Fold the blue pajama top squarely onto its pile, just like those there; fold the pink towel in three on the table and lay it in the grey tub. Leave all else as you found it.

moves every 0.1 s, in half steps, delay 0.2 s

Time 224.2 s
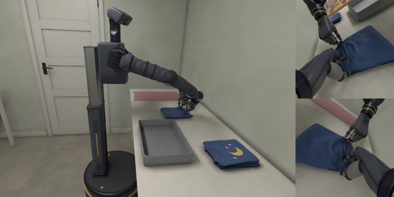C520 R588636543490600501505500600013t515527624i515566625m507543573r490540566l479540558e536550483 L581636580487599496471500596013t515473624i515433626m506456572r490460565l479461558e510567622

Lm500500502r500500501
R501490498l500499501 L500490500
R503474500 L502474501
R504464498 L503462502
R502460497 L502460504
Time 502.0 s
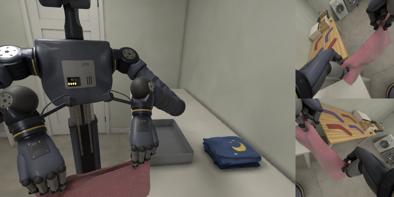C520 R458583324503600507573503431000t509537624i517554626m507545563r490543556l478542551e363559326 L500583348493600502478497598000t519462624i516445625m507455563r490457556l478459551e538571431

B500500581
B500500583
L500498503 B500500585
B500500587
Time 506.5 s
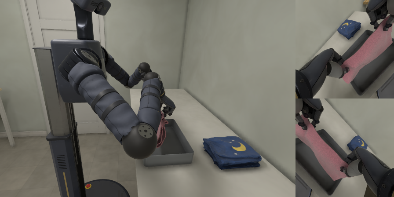C520 R520590429486599502590512541000t515535625i516554626m507545563r490543556l478542551e497562341 L514590477487599495402488516000t516462624i516445625m507455563r490457556l478459551e466577549

R475542494497500505500 L475540494501500506500
R482542495 L482540497
R488542496500500503500 L488544499500500503500
R492542497500500503500 L491544499
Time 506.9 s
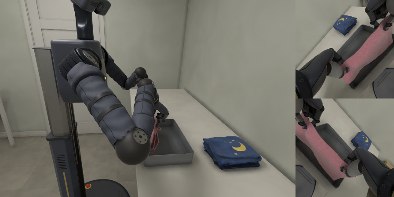C520 R514599428483599500590516541000t515535625i516554626m507545563r490543556l478542551e493566339 L508599476483599496403484516000t516462624i516445625m507455563r490457556l478459551e461580549

R496542499499500502500 L493540500500500503500
R497536500e492506497 L496536502
R500522500 L499522502
hold
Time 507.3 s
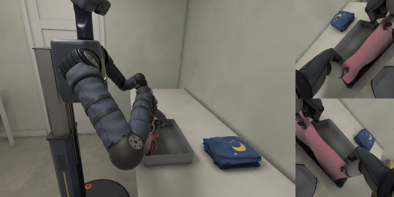C520 R513608428482598500590517541000t515535625i516554626m507545563r490543556l478542551e489568338 L506607476482598496403482516000t516462624i516445625m507455563r490457556l478459551e456582550

L502500501
hold
hold
hold
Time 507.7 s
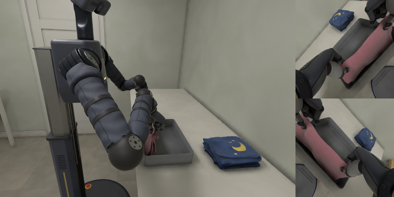C520 R513609428482598500590517541000t515535625i516554626m507545563r490543556l478542551e489568338 L506608476482598496403483516000t516462624i516445625m507455563r490457556l478459551e455583550

hold
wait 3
R509504501 L510504502
R520508502 L521508505
R528512502 L528512505
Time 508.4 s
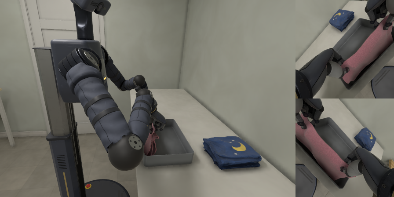C520 R513609428482598500590517541000t515535625i516554626m507545563r490543556l478542551e489568338 L507609476482598496403483516000t516462624i516445625m507455563r490457556l478459551e456583550

R529514503 L531514505
R531516505 L531514505
R534516504 L533516506
R537518504 L534520507
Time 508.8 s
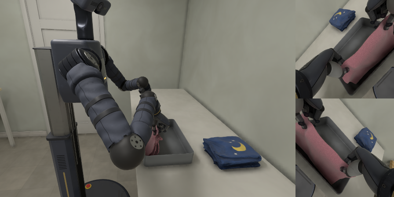C520 R519612429482598499590517541000t515535625i516554626m507545563r490543556l478542551e490569339 L513612477481598496403482516000t516462624i516445625m507455563r490457556l478459551e457583549

R538520505 L535522505
R537522506 L537522506
R535524505 L537524506
R534528504 L535526505
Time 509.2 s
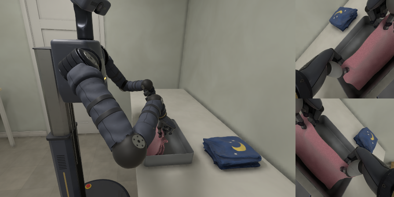C520 R527616430482598499590517541000t515535625i516554626m507545563r490543556l478542551e492570342 L520616478481598496403482516000t516462624i516446625m507455563r490457556l478459551e459583548

R534530504 L533528506
R532530503 L531530505
R529532503 L531532505e509498494
R527534504 L528534505
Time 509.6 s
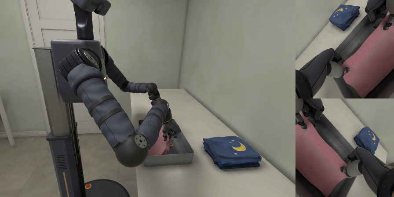C520 R534622431482598499590517541000t515535625i516554626m507545563r490543556l478542551e493571344 L527622479481598496403482516000t516462624i516446625m507455563r490457556l478459551e461583546

R525534503 L524534504
R522534500 L519534504
R518534503 L518534503
R513534502 L515534503
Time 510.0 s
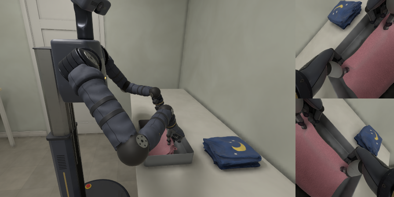C520 R539630431482598500590517541000t515535625i516554626m507545563r490543556l478542551e493573347 L532630479481598496403482516000t516462624i516446625m507455563r490457556l478459551e462584544

R512532501 L512532504
R510528500 L508528503
R507524500 L506526502
R503516500
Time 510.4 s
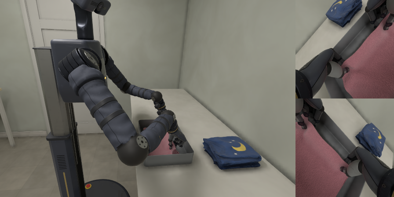C520 R541636432482598500590517541000t515535625i516554626m507545563r490543556l478542551e493575349 L535636480481598496403482516000t516462624i516446625m507455563r490457556l478459551e462585542

L502506501
R500504497499500502500
hold
L500500500
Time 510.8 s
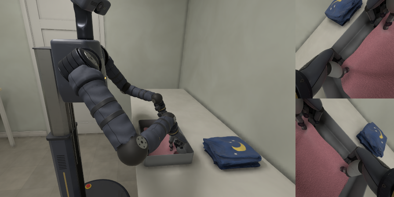C520 R542638432482598500590517541000t515535625i516554626m507545563r490543556l478542551e493576350 L535638480482598496403483516000t516462624i516446625m507455563r490457556l478459551e462586541

hold
Rt503529487i505472486m500500501l500499501 Lt502474488i505526487m500500501r500500501l500500501
Rt501514494i502489494m500498503r500498503l501498503 L502498501t500490495i502510495m500500502r500501502l500500503
R501502498500500500500t500495499i499509499m500500506r500497506l501498506 Lt499508500i499491500m500500506r500501505l501502507
R501500498501500498500t500489500i499515500m500499506r500498509l501498507 L502498501500500497500t499514500i499485500m500501506r500502505l500502504
R503500500501500496500t500487500i499515500e502496494 L502498501499500494500t499515501i499484500l500501502
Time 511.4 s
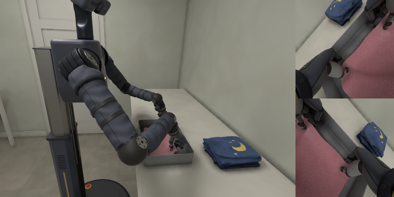C520 R542638432482598500590517541000t515535624i516556626m507544565r490542558l478541553e493576350 L535638480482598496403483516000t516463624i516444625m507455564r490458558l478459553e462585541

R502498501502500494500t500489500i499511500m500500502r500500504 L503496500499500494500m499500503r500500502l500500502
R503496502t500496500i500503500m500500502l500500501 L504496501499500494500t500503500i500497500r500500502
R502494501502500497500t500501500i500499500m500500504 L503496500i500501500m500501505r500500502
R502494501503500495500 L503496500498500496500m500500502r500500502l501500502
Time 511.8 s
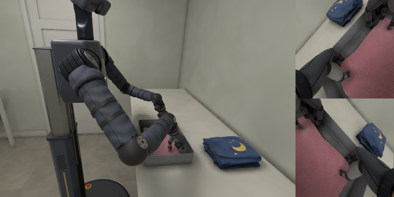C520 R543638432485599500590514541022t515522624i515572625m507543570r490540566l479539559e493575349 L536638480485599496402486516021t515478624i515428625m506456570r490459562l478460557e461586542

R502494501 L503492500499500494500t500495500m500500502r500501502
R502492501502500497500 L500490500499500494500t500490499i500506499m500500499r500501500l501500499
R502488501502500494500 L500490500t500501500i500501500m500500501r500501501l500501500
R501486498502500494500 L499488502499500494500t500504500r500500501
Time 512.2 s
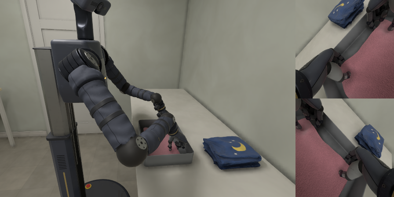C520 R543637432487599502591511541019t515523624i515571625m507543574r490540566l479539559e492575348 L537636480488599495402489516017t515475624i516429625m506456573r490459565l479461559e460586543

R500482497503500492500 L499482502499500492500l500500501
R498474499503500492500 L497476500499500492500m500500501
R496468499505500493500 L497468500499500492500
R496464499506500492500 L496464499500500490500
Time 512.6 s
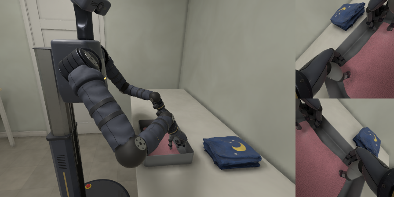C520 R544633432492600504591506541019t515523624i515571625m507543574r490540566l479539559e491575346 L537633480493600494402494516019t515476624i516430625m506456574r490460566l479461559e458586544

R494464498504500491500 L496464499500500490500
R494466498503500492500 L494466498499500492500
R494470498502500494500 L494470498499500494500
R496478499 L496478499500500497500
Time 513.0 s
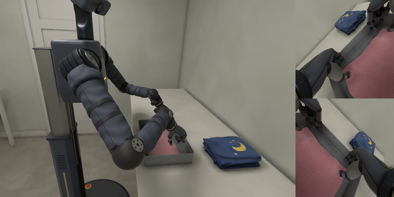C520 R543626432498600507591499541019t515523624i515571625m507543574r490540566l479539559e489573343 L536626480500600493401501516019t515477624i516430625m506456574r490460566l479461560e457585547

R497486500 L497484500e503490509
R499492502
L500496500
hold
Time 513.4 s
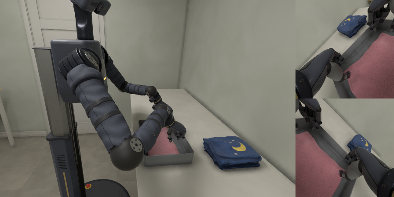C520 R542621432500600508591497541019t515523624i515571625m507543574r490540566l479539559e489572342 L536621480502600493401503516019t515477624i516430625m506456574r490460566l479461560e457583548

hold
hold
R500494497 L491500503501500496500
R498488496 L481502506503498492500
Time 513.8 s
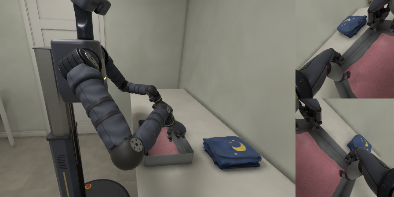C520 R542621432500600508591497541019t515523624i515571625m507543574r490540566l479539559e489572342 L536621480502600493401503516019t515477624i516430625m506456574r490460566l479461560e457583548

R497486493498502499500 L477504508504498491500
R496484492 L475504507506498492500
R496484492498502499500 L477506508506496492500
R497484491498504499500 L477508506504496491500
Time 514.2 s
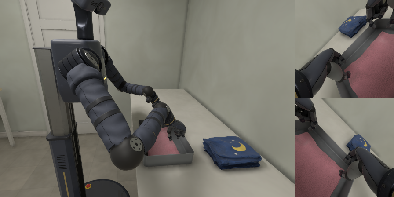C520 R542618430501600507591497541019t515523624i515571625m507543574r490540566l479539559e489571341 L532622482508600495402509515019t515477624i516430625m506456574r490460566l479461560e452584550

R497482491498504499500 L477510506505496489500
R496482492498502499500 L478510507505496489500
R496482492496502499500 L479512505506496487500
R495482489496504499500 L481516503506496487500
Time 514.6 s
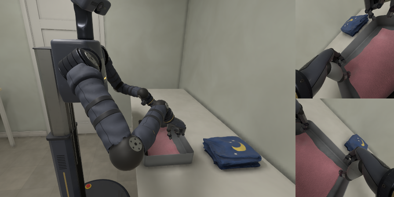C520 R541615429502600506592496538019t515523624i515571625m507543574r490540566l479539559e489570340 L527623483516599499402516513019t515477624i516430625m506456574r490460566l479461560e446586551

R496480488 L482518502505496489500
R496480488498504499500 L483522500504498488500
R496480488498504499500 L485532497502498487500
R495480487498504499500e504486491 L488540499501500488500
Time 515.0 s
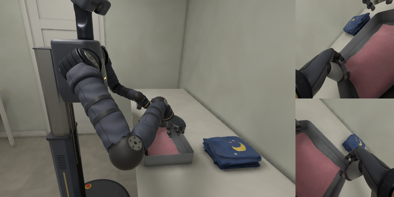C520 R540611426503600504593496536019t515523624i515571625m507543574r490540566l479539559e489569339 L524627484525597503404524511019t515477624i516430625m506456574r490460566l479461560e439588550

R495480487496502499500 L500538500499500492500
R495482487496502499500 L513528502499500494500
R496482488498504499500 L529514503
R496480485500504500500 L540506506e528498498
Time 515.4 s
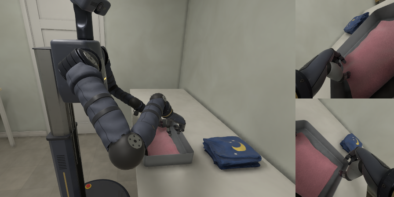C520 R539606423503600501594496534019t515523624i515571625m507543574r490540566l479539559e490566337 L524635484531595503405530511019t515477624i516430625m506456574r490460566l479461560e434590548

R496480485 L544502507e534496497
R496482485500502500500 L543500505e531496495
R496482485500504500500 L541498507
R495482487 L540494506
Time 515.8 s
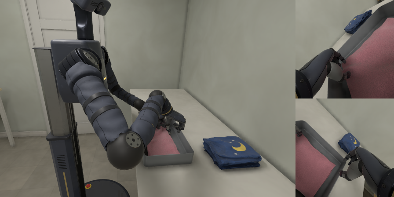C520 R538602420504600501595496532019t515523624i515571625m507543574r490540566l479539559e489564334 L532636485531595503405531511019t515477624i516430625m506456574r490460566l479461560e441590547

R496484485500502500500 L529486503
R496484485500502500500 L516476501
R496484485500502500500 L506468502
R496484485500502500500 L502462501
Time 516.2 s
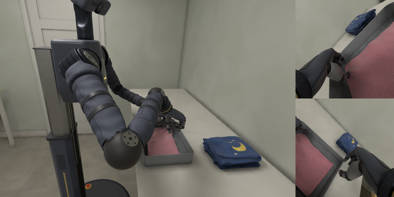C520 R537599417504600501595496530019t515523624i515571625m507543574r490540566l479539559e488561331 L539633486531595503405531511019t515477624i516430625m506456574r490460566l479461560e445589546

R495486487500504500500 L500462500500500503500
R495488487 L500466500501500506500
R495490487499502502500 L500468500501500506500
R496490488 L500470500501500506500
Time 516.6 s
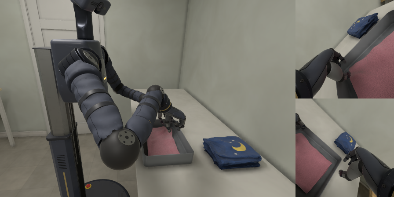C520 R536596414504600501596496528019t515523624i515571625m507543574r490540566l479539559e487559329 L539625486529595504405529511019t515477624i516430625m506456574r490460566l479461560e448587548

R498488489500502500500 L498474499501500506500
R498490489 L496478499501500506500e517488507
R497494493 L497486500
hold
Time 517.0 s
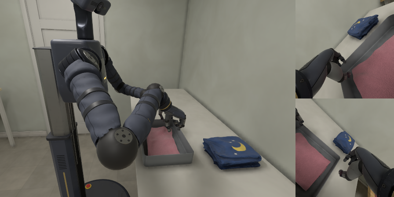C520 R536594411504600501596496527019t515523624i515571625m507543574r490540566l479539559e485557327 L538620486526597504404525511019t515477624i516430625m506456574r490460566l479461560e451585549

hold
L500500500
Rt500495500i500504500 L498498499499500502500t500505500i500494500
Rt500487500i500513500 L497490500t500514500i500486500
R498498499t500479500i500520500 L496480502498500503500t500521500i500479500
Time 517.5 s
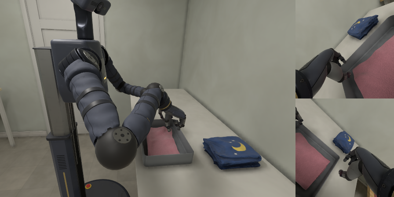C520 R535593411503600501596496527020t515523624i515572625m507543574r490540566l479539559e485556327 L538619486525597504404524511020t515478624i516429625m506456574r490460566l479461560e451585549

R498496499t500478501i500525500 L496474502498498506500t500523501i499476500
R497494498t500479499i500522498 L494472501t500521499i500478498
R497494498t500484498 L493472503497498505500t500515498
R498494496t500491498 L489470505495498507500
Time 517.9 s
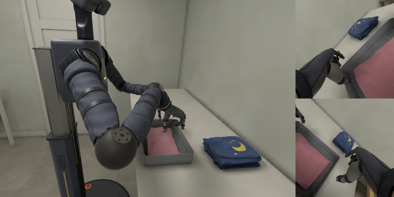C520 R535593411503600501596496527060t515497625i515601625m507543574r490540566l479539559e485556326 L537614486522597503403522510062t515504625i515400625m506456574r490460566l479461560e453584550

R497494498 L490468508497498505500
R497494498 L489466509498498506500
R497494498 L489468509497498508500
R497494498 L487468508497498508500
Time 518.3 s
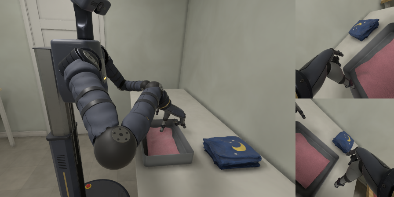C520 R534592410504600501596496527070t515488623i515603625m507543574r490540566l479539559e485555326 L535607487518598501402518508072t515513623i515394623m506456574r490460566l479461560e454581552

R497494498 L486470510498498506500
R498494496 L485470511498498506500
R498494496 L484472513498496506500
R497494498 L482472515
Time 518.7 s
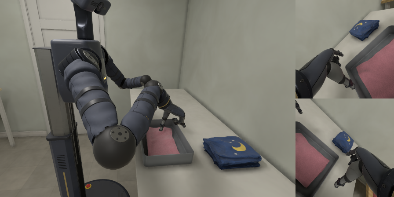C520 R534590409503600501596496527070t515488623i515603625m507543574r490540566l479539559e484555325 L532601489513599499401513506072t515513623i515394623m506456574r490460566l479461560e455579554

R497494498 L482472515501498506500
R496494495 L483474517501498506500
R496494495 L482476519501498506500
R497496498 L479478520499498504500
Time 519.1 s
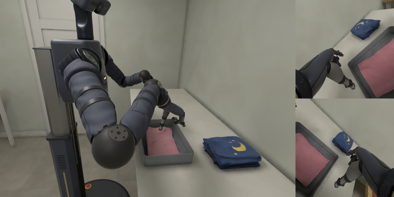C520 R533589409504600501596496527070t515488623i515603625m507543574r490540566l479539559e484554324 L528595493510600500401510504072t515513623i515394623m506456574r490460566l479461560e455576557

R497496498 L480478518499498504500
R497494498 L482480519501498506500
R497494498 L482482519501498506500
R500496497 L482486519e491480520
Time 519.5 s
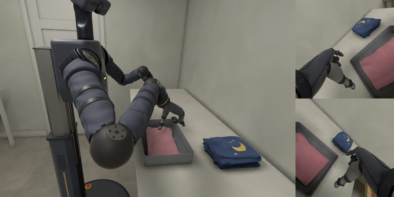C520 R532588408503600501596496527070t515488623i515603625m507543574r490540566l479539559e484553324 L524590497506600500400506502072t515513623i515394623m506456574r490460566l479461560e454573560

R500496497 L483488517500498503500
R498496499 L485488514500498503500
R498498499 L491492509
hold
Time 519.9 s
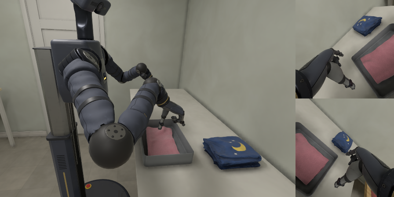C520 R532587408504600501596496527070t515488623i515603625m507543574r490540566l479539559e483552323 L520587500504600500400504501072t515513623i515394623m506456574r490460566l479461560e452570564

hold
hold
hold
hold
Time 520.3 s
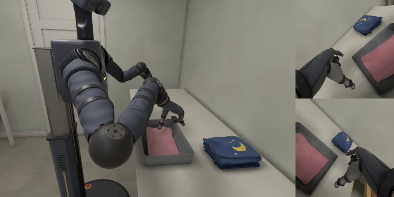C520 R532587408503600501596496527070t515488623i515603625m507543574r490540566l479539559e483552323 L520587501504600500400504501072t515513623i515394623m506456574r490460566l479461560e452570564

hold
hold
hold
hold
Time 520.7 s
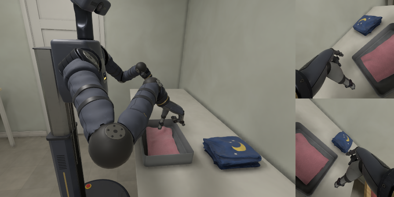C520 R532587408503600501596496527070t515488623i515603625m507543574r490540566l479539559e483552323 L520587501504600500400504501072t515513623i515394623m506456574r490460566l479461560e452570564

hold
hold
hold
hold
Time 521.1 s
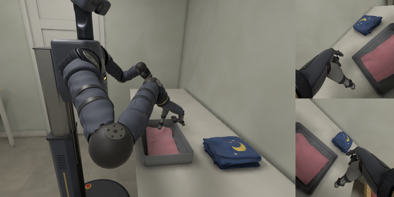C520 R532587408503600501596496527070t515488623i515603625m507543574r490540566l479539559e483552323 L520587501504600500400504501072t515513623i515394623m506456574r490460566l479461560e452570564

done
